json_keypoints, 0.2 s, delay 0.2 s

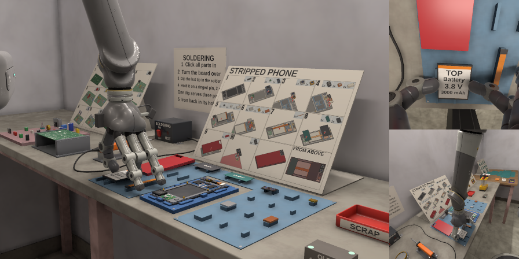R 380 291 17, 0 0 -100, 36 -93 0, 49, tips 0 -38 161, 30 113 166, 0 35 162, -30 115 165. Base. Camera 204 -671 308, 35 92 -19, 94 -35 0
{"arm": {"points": [380.4, 291.1, 136.7, 367.5, 322.7, 16.6, 392.7, 258.4, 16.8], "thumb": [0.0, -37.6, 160.6], "index": [30.3, 112.9, 166.3], "middle": [0.0, 34.7, 162.0], "ring": [-30.3, 114.8, 165.1]}, "base": [0.0, 0.0, 0.000]}

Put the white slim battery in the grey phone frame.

{"arm": {"points": [380.8, 290.7, 146.2, 370.7, 315.2, 26.1, 390.2, 265.3, 26.3], "thumb": [0.0, -36.0, 160.5], "index": [30.3, 108.1, 169.2], "middle": [0.0, 31.3, 161.8], "ring": [-30.3, 114.2, 165.6]}}
